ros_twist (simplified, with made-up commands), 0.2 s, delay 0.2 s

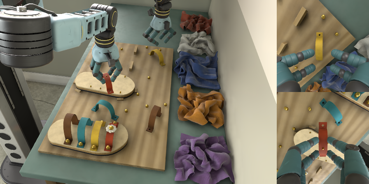R 389 -63 114, -1 -1 -100, -88 -47 1, 15, tips 19 -15 131, 19 16 131, -19 16 131, -19 -16 131. L 551 232 84, 0 0 -100, 77 64 0, 30, tips 18 23 109, 19 -23 109, -19 -23 109, -19 23 109. Base. Camera 569 -697 663, -7 72 -69, 99 14 4

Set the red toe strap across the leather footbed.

right_twist: {linear: {x: 0.066, y: 0.081, z: -0.048}, angular: {x: 0.02, y: -0.03, z: -0.67}}
right_gripper: {position: 0.001}
right_thumb: {thumb_x: 0.000, thumb_y: 0.000, thumb_z: 0.000}
right_index: {index_x: 0.000, index_y: 0.000, index_z: 0.000}
right_middle: {middle_x: 0.000, middle_y: 0.000, middle_z: 0.000}
right_ring: {ring_x: 0.000, ring_y: 0.000, ring_z: 0.000}
left_twist: {linear: {x: 0.000, y: 0.002, z: 0.000}, angular: {x: 0.00, y: 0.00, z: 0.00}}
left_gripper: {position: 0.030}
left_thumb: {thumb_x: 0.000, thumb_y: 0.000, thumb_z: 0.000}
left_index: {index_x: 0.000, index_y: 0.000, index_z: 0.000}
left_middle: {middle_x: 0.000, middle_y: 0.000, middle_z: 0.000}
left_ring: {ring_x: 0.000, ring_y: 0.000, ring_z: 0.000}
cmd_vel: {linear: {x: 0.000, y: 0.000}, angular: {z: 0.00}}
